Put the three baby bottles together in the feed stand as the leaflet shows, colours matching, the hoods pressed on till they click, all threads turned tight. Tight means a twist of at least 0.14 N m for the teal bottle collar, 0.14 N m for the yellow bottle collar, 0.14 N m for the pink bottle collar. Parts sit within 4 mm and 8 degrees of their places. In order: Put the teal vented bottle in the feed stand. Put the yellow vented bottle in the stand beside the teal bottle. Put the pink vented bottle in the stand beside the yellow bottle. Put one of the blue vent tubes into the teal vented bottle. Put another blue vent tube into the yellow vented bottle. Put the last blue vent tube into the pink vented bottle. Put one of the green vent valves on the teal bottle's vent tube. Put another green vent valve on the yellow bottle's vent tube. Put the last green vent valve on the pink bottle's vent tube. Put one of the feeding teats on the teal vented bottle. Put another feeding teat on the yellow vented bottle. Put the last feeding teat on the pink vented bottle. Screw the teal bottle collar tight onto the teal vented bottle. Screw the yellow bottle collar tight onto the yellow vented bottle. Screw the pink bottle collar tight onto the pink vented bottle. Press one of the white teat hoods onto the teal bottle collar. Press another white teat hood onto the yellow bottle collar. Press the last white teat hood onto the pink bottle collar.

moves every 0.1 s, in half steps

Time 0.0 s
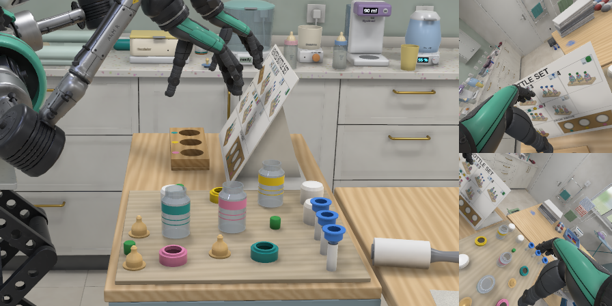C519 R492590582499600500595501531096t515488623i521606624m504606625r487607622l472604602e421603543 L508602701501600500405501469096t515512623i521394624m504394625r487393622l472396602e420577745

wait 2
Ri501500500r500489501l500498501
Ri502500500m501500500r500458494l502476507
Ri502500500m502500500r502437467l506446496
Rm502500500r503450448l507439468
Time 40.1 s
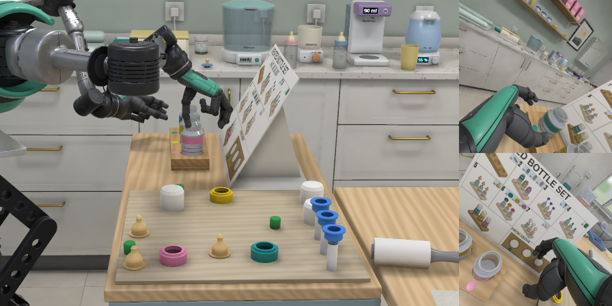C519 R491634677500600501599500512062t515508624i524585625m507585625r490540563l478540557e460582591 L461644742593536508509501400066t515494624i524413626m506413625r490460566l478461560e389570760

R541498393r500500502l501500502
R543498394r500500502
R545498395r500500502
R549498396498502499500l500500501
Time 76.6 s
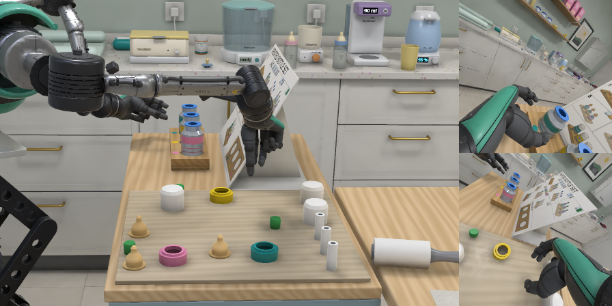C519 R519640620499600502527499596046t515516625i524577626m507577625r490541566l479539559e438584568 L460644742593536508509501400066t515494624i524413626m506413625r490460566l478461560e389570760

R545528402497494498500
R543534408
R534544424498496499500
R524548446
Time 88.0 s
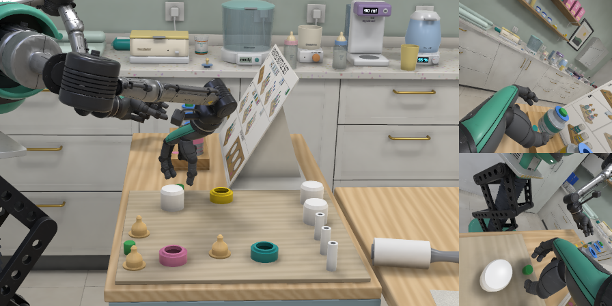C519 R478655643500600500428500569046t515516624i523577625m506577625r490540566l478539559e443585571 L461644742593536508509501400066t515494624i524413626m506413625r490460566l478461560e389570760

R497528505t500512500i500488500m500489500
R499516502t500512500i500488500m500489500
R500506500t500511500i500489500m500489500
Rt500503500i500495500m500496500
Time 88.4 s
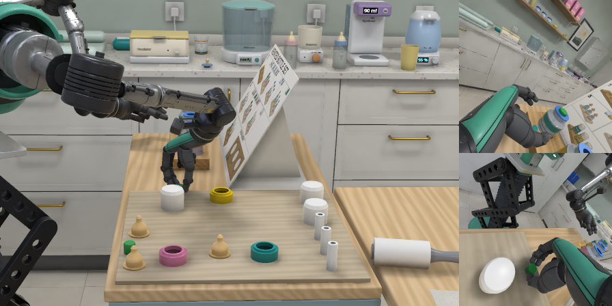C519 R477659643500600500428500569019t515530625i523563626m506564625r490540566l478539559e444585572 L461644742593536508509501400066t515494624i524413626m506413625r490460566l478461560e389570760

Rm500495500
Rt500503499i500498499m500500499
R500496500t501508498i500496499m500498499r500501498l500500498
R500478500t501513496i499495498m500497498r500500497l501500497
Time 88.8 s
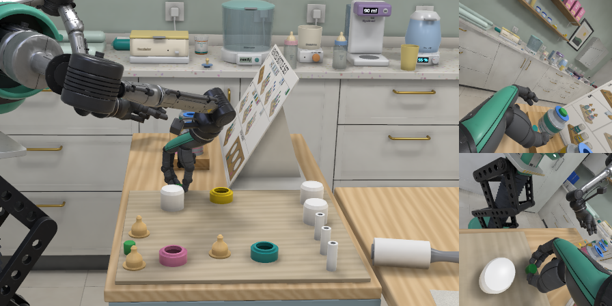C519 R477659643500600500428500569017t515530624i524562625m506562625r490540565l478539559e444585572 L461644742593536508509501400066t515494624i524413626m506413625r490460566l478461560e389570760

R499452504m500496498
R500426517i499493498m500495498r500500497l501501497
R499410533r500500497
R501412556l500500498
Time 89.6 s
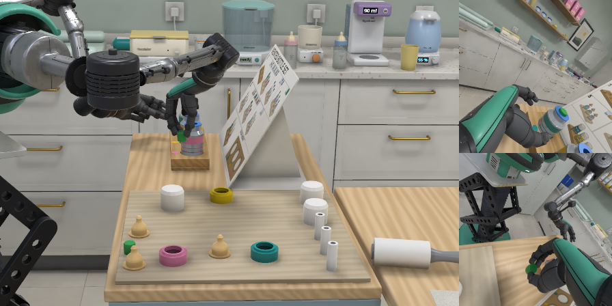C519 R478633665500600499428500569015t515532624i524561625m506562624r490540558l479540553e453585582 L461644742593536509509501400066t515494624i524413626m506413625r490460566l478461560e389570760

R503476610
R503486610r500501499l500501499
R504486612503500499500
R504486612
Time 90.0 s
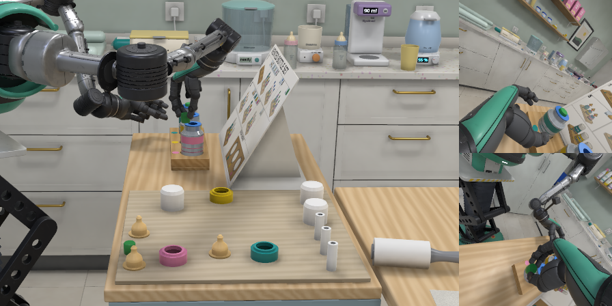C519 R479629688500600499428500569015t515532624i524561625m506561624r490541557l478542552e464585600 L461644742593536509509501400066t515494624i524413626m506413625r490460566l478461560e389570760

R504486612t501510497m500496499r500502499l500500499e531494593
R503490610e524490596
R504494609
R503502596
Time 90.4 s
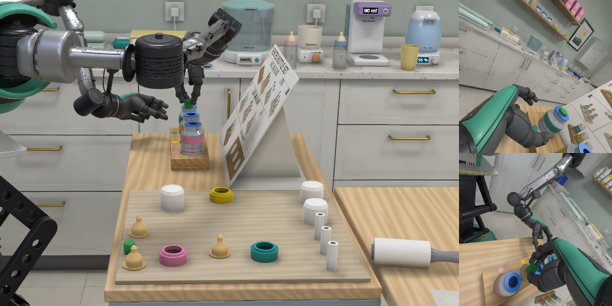C519 R480627711500600499428500569015t515532624i524561625m506561625r490543556l478542551e469584620 L461644742593536509509501400066t515494624i524413626m506413625r490460566l478461560e389570760

R502510576
R501520544
R502522516
R502516501
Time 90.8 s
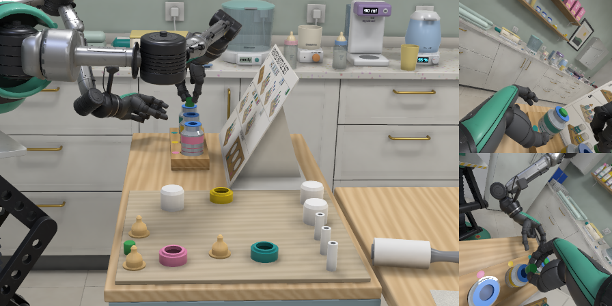C519 R480630722500600500428500569015t515532624i524561625m506561625r490543556l478542551e470586631 L461644742593536509509500400066t515494624i524413626m506413625r490460566l478461560e389570760

R501510498
hold
R500504500
hold
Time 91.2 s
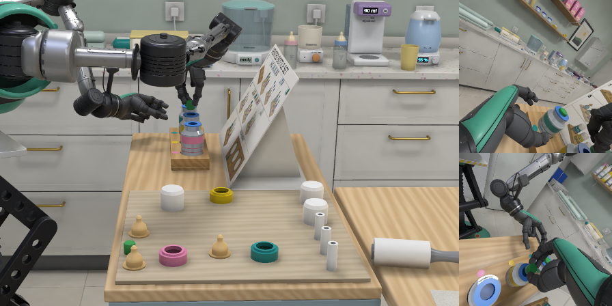C519 R480631722500600500428500569015t515532624i524561625m506561625r490543556l478542551e470586631 L461644742593536508509501400066t515494624i524413626m506413625r490460566l478461560e389570760

hold
hold
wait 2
R502510501501500503500
R503520499
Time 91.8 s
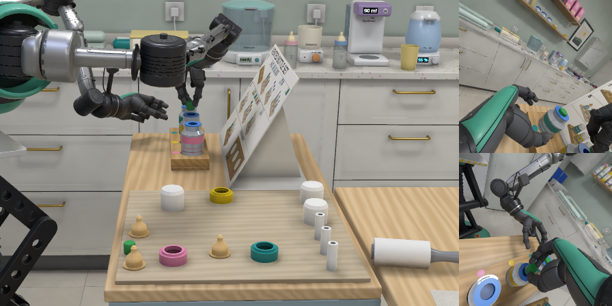C519 R480632722500600500428499569015t515532624i524561625m506561625r490543556l478542551e470587631 L461644742593536508509501400066t515494624i524413626m506413625r490460566l478461560e389570760

R503524499
R500522500
R500518500
R500512500
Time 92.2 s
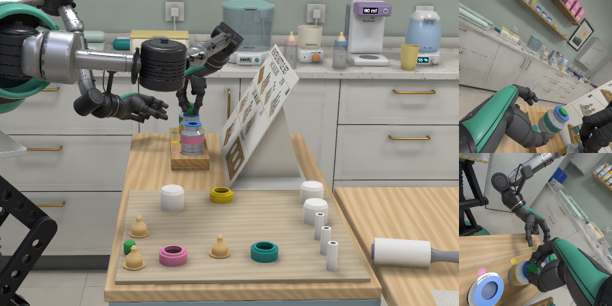C519 R481637722499600500428499569015t515532624i524561625m506561625r490543556l478542551e470589631 L461644742593536508509501400066t515494624i524413626m506413625r490460566l478461560e389570760

R500506500
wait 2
Rt501505499i499496499m500498499
R500504500t501500500i500501500m500499500
Rt500499500m500501500
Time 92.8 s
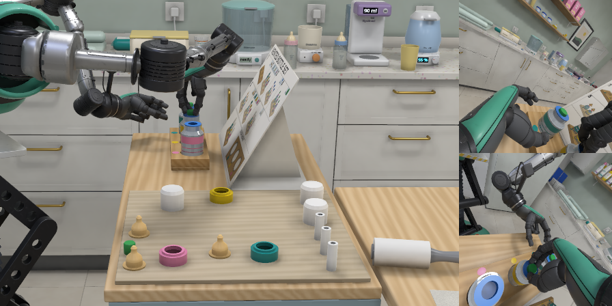C519 R481637722499600501428499569016t515531624i524561626m506562625r490543556l478542551e470589631 L460644742593536509509501400066t515494624i524413626m506413625r490460566l478461560e389570760

Rt500498500i500502500m500502500
Rt500498500i500502500m500503500
Rt500497500i500503500m500503500
R498502499i500505500r500499502l500499501e502492501
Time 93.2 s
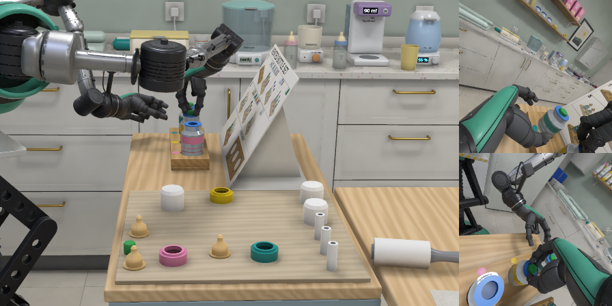C519 R481638722499600501428499569021t515528624i524563625m506564625r490543556l478542551e470590631 L460644742593536508509501400066t515494624i524413626m506413625r490460566l478461560e389570760

R498484496t500494500i500511500m500507500
R498464489t500489500i500518500m500514500r500498506l501498505
R495456458500498500500i500512500m500512500r500499504l501499504
R489464423i500504500m500506500
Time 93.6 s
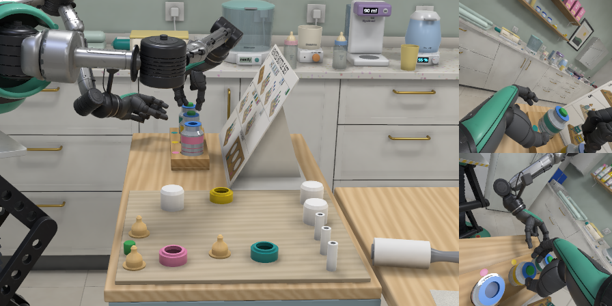C519 R480632719499600500427499569044t515519624i524579625m506577625r490541561l478540555e470587627 L461645742593536508509500400066t515494624i524413626m506413625r490460566l478461560e389570760

R486478399500496500500r500498503l500500502
R485494391r500498503
R486506389499496502500r500499503l500500502e475498398
R486512389499496502500e468494401
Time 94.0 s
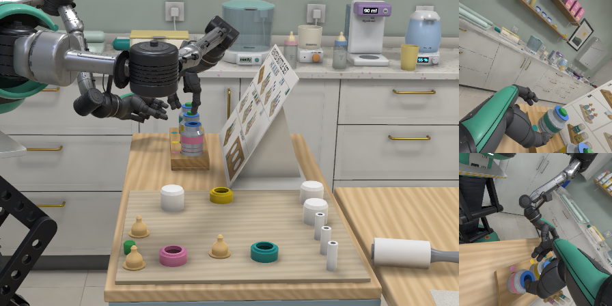C519 R477630697499600501426499567046t515516624i524578625m506578625r490539564l478540557e466586606 L461644742593536508509501400066t515494624i524413626m506413625r490460566l478461560e389570760

R485514391499496502500r500501502l500500502
R483516389497496501500
R483514389499496502500
R484516388499496502500l501500501
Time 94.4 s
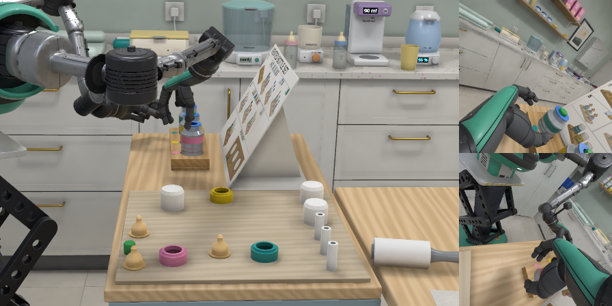C519 R474633674499600501424499565047t515516624i524578625m506578625r490540566l478540559e457586587 L461644742593536508509501400066t515494624i524413626m506413625r490460566l478461560e389570760

R486516389499496502500
R485516391497496501500
R485514391498496499500
R485516391500496500500
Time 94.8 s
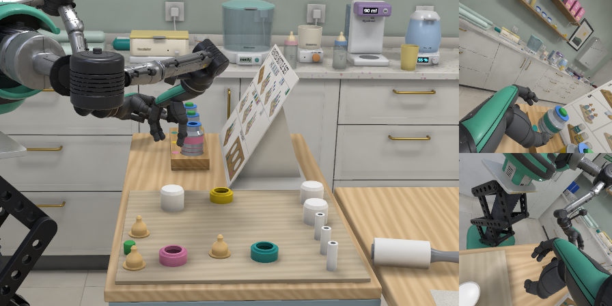C519 R471636651500600501423500563046t515516624i524578625m506578625r490540566l479539559e444584572 L461644742593536508509501400066t515494624i524413626m506413625r490460566l478461560e389570760

R485516391499496502500
R484516388499496502500
R486514389497496501500
R485514391497496501500e432490468
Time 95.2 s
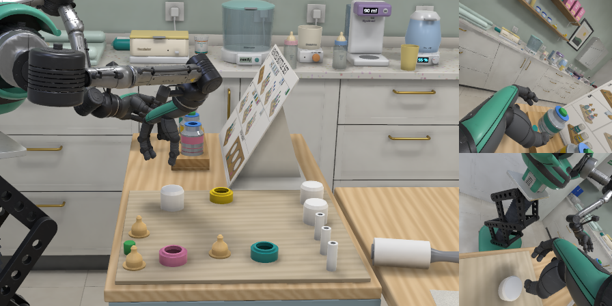C519 R468639629500600501421499561046t515516624i524578625m506578625r490540566l479539559e428580562 L461644742593536508509501400066t515494624i524413626m506413625r490460566l478461560e389570760

R485516391499496502500e436494473
R485516391499496502500e440494478
R486514389498496499500
R484516388497496501500
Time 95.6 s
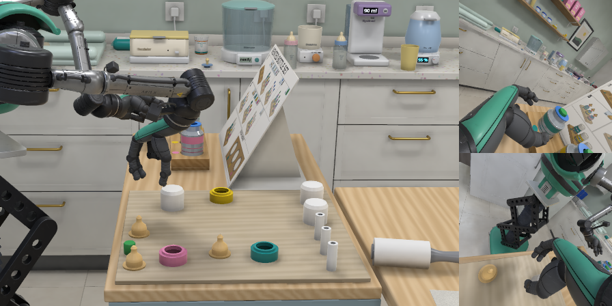C519 R465642606500600501419499559046t515516624i524578625m506578625r490540566l479539559e415578558 L461644742593536508509501400066t515494624i524413626m506413625r490460566l478461560e389570760

R486514392497496501500
R486516392500496500500
R486520392500496500500
R485524393497496501500
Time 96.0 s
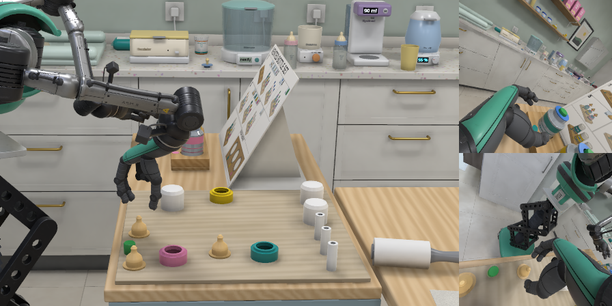C519 R462646583500600501418499557046t515516624i524578625m506578625r490540566l479540559e407576556 L461644742593536508509501400066t515494624i524413626m506413625r490460566l478461560e389570760

R488526410497496501500
R491528428
R495526458
R498522482
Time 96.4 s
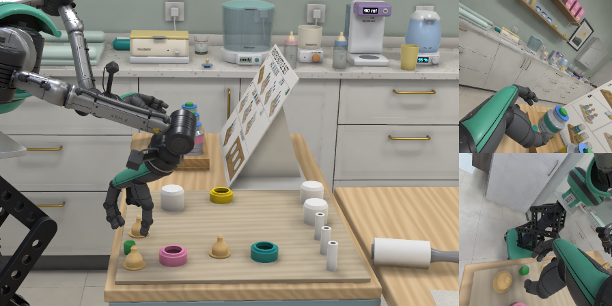C519 R459652568500600501417499556046t515516624i524578625m506578625r490540566l479539559e405576556 L461644742593536508509501400066t515494624i524413626m506413625r490460566l478461560e389570760

R499516497
R500510500e498508499
hold
hold
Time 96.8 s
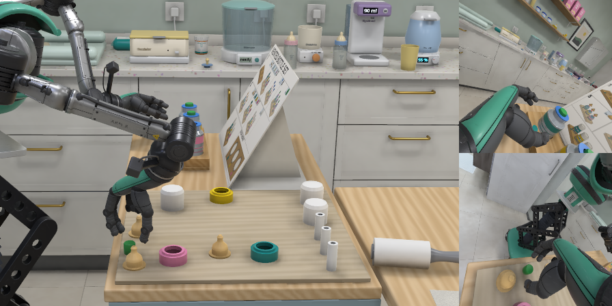C519 R459654567500600500417500556046t515516624i524578625m506578625r490540566l479539559e406577556 L461644742593536509509501400066t515494624i524413626m506413625r490460566l478461560e389570760

R500500500
hold
hold
R497514505t500505500i500495500m500495500
R494528508t500511500i500490500m500490500
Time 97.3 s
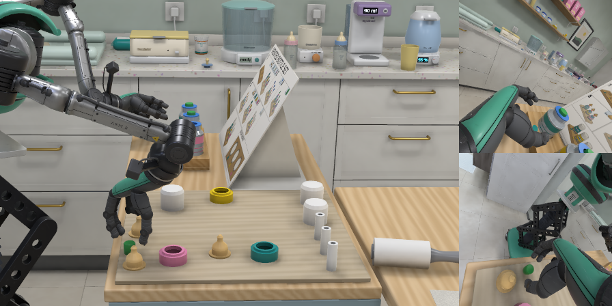C519 R459656568500600500417500556041t515519624i524575625m506575625r490540566l479539559e406577556 L461644742593536508509501400066t515494624i524413626m506413625r490460566l478461560e389570760

R496528507t500512500i500488500m500488500
R498518503t500511500i500488500m500488500
Rt500505500i500495500m500495500
Rt500504499i499498500r500500499l500500499
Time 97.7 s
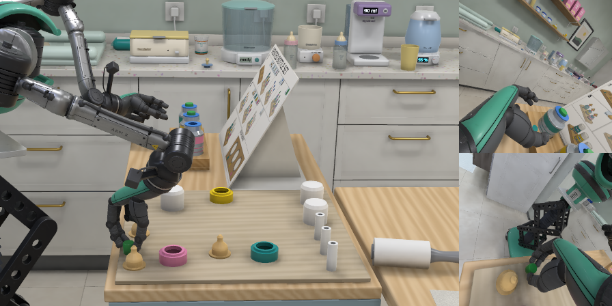C519 R459659569500600500417500556019t515530625i524563625m506563625r490540566l479539559e407578556 L461644742593536508509501400066t515494624i524413626m506413625r490460566l478461560e389570760

Rt501508498i499497499m500497499r500500497l500500497
Rt501510497i499495498m500496498
R500496500i499494498r500500497l501500497
R499476502t500509497i499494498m499495498r500500497l501501498
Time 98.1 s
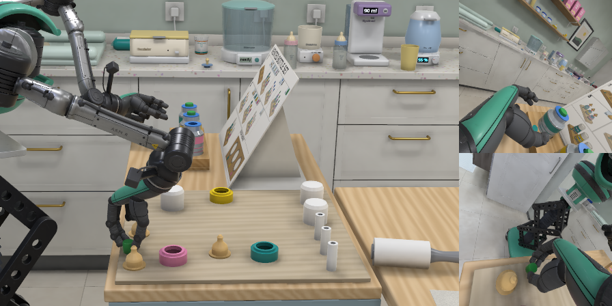C519 R459659569500600500417500556016t515532624i524563625m507562624r490540562l479540556e407578556 L461644742593536509509501400066t515494624i524413626m506413625r490460566l478461560e389570760

R500452507l501501498
R506432531r500500497l500500498
R510426557t501509498m500496499l500500498
R513436584r500500497l500500498
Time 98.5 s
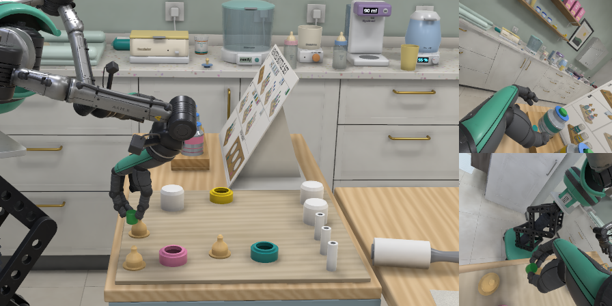C519 R460645577500600500417500556015t515532624i523563625m506562625r491540559l479540553e405576556 L460644742593536509509501400066t515494624i524413626m506413625r490460566l478461560e389570760

R518450599
R521466608r499501498l500501498
R520476610
R520482610
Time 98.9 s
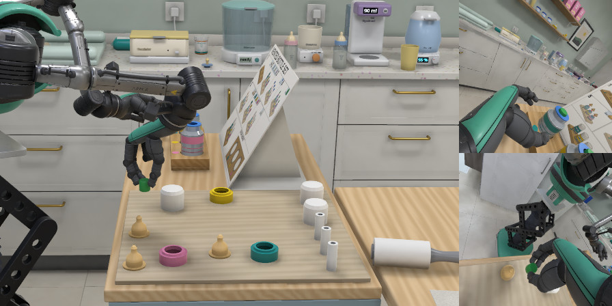C519 R464638599500600499417500555015t515532624i524563625m506562625r490541557l479541551e411576557 L461644742593536509509501400066t515494624i524413626m506413625r490460566l478461560e389570760

R519484612r500501499l500501499
R520484613
R520484613
R520484613r500502499
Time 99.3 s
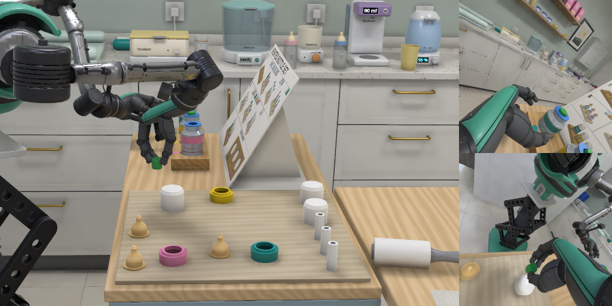C519 R468635622499600499417500556015t515532624i524563625m506562625r490542556l478542551e425579561 L461644742593536509509501400066t515494624i524413626m506413625r490460566l478461560e389570760

R520484613
R520484613
R520484613
R520486613
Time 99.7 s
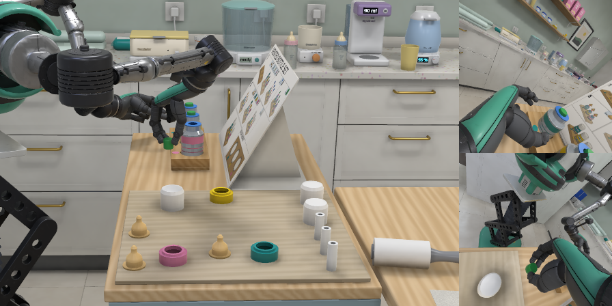C519 R472632646499600499417500555015t515532624i524563625m506562625r490543556l478542550e441582570 L461644742593536509509501400066t515494624i524413626m506413625r490460566l478461560e389570760

R519486612
R519484612
R521484611e566510581
R520484613e559500584
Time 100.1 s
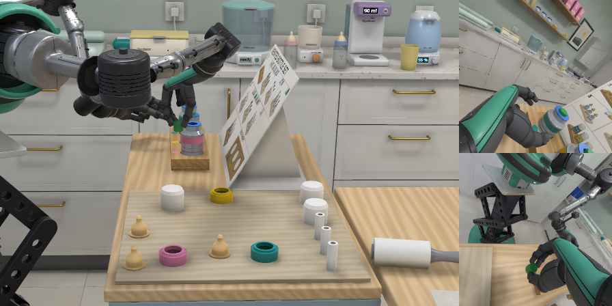C519 R477629669499600499417500555015t515532624i524563625m506562625r490543556l478542550e456586585 L461644742593536509509501400066t515494624i524413626m506413625r490460566l478461560e389570760

R520486613e553498589
R520488613
R521492611
R519500597
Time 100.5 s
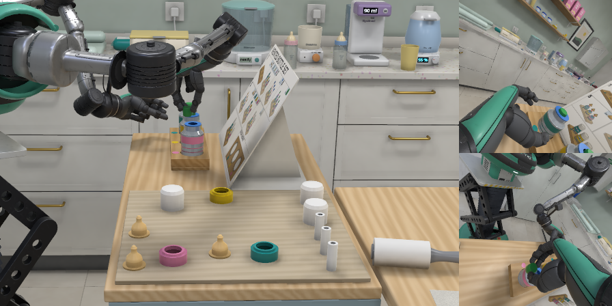C519 R480627692499600499417500555015t515532624i524563625m506562625r490543556l478542550e466586606 L461644742593536509509501400066t515494624i524413626m506413625r490460566l478461560e389570760

R517510579
R511518548
R504522519
R502518501
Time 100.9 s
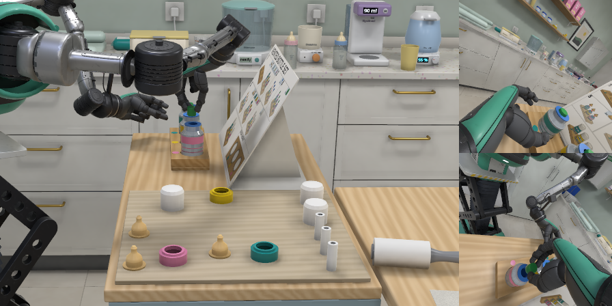C519 R482630701499600499417500555015t515532624i524563625m506562625r490543556l478542550e469587616 L461644742593536508509500400066t515494624i524413626m506413625r490460566l478461560e389570760

R501510498503500499500t500509498
R501504498
R500502500501500498500
hold
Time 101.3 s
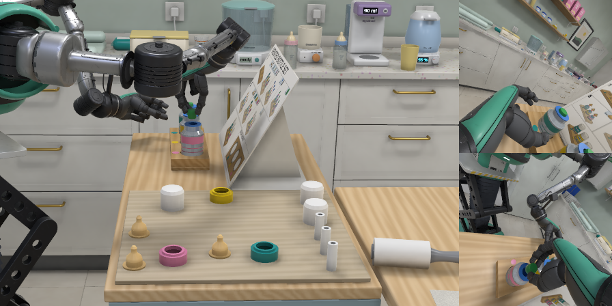C519 R482631701500600500417500555015t514532624i523563625m506562625r490543556l478542550e469588616 L461644742593536508509501400066t515494624i524413626m506413625r490460566l478461560e389570760

hold
hold
R500500500
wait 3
R501510498
R503520499
R503524499
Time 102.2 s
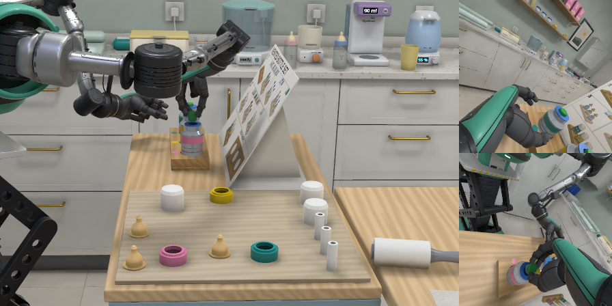C519 R483634700500600500417500555015t514532624i523563625m506562625r490543556l478542550e469589616 L460644742593536508509501400066t515494624i524413626m506413625r490460566l478461560e389570760

R502522501
R500516500
R500512500
hold
